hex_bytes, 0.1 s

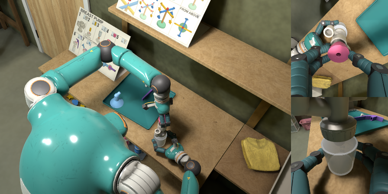R 137 1133 627, -53 31 79, 83 0 56, 55, tips 0 -36 145, 12 36 146, -12 37 147. L 135 967 633, 15 99 1, -15 1 99, 33, tips 0 24 144, 12 -27 146, -12 -25 146. Base. Camera 1176, 5 79 61, 100 -6 0

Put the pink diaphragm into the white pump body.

800800800800800800AD48008008008008008008008008008057F481981C7E77FADA2800800800800800800800800800800800800
